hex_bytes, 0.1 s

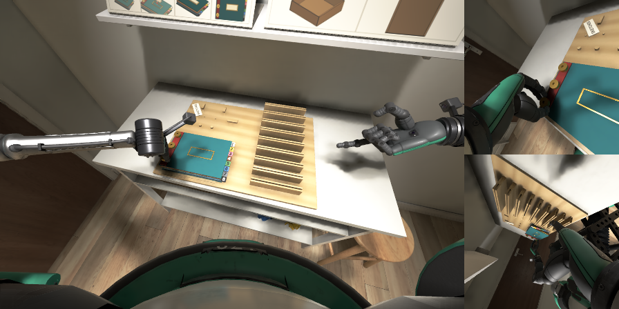R 315 287 291, -90 -27 34, -31 95 -6, 56, tips 17 21 106, 26 143 97, 6 40 64, -10 38 59, -21 38 54. L -223 455 299, 0 100 0, 67 -1 -74, 20, tips 15 -29 125, 24 -64 125, 7 -64 126, -10 -40 66, -22 -39 60. Base. Head 1 52. Camera 526, 0 83 55, 100 0 0

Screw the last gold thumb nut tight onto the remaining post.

8008008008008008006BF800800800800800800800800800800800800800800800800800800800800800D0C8067DF7F58008008008028197FB800800800800800800800800800800800
